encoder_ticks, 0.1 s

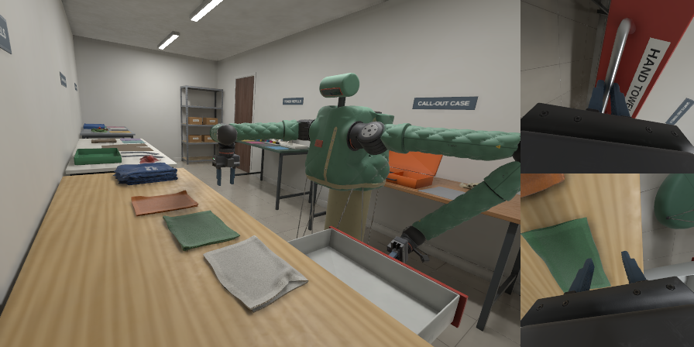R joints 85 28 -84 100 86 -94 -18, 762 1 964, 1 0 -100, -100 0 -1, 50. L joints 36 98 -121 134 -75 -66 49, 284 514 699, 92 0 -40, 40 0 92, 14. Torso joints 632. Base. Camera 1214 943 1264, -54 -81 -24, -84 55 6
3017,2368,1090,3191,3024,980,1844,50,2455,3157,674,3568,1200,1301,2600,14,632,0,0,2048

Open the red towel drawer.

3016,2367,1090,3190,3024,980,1843,50,2455,3157,676,3569,1203,1303,2599,38,632,0,0,2048
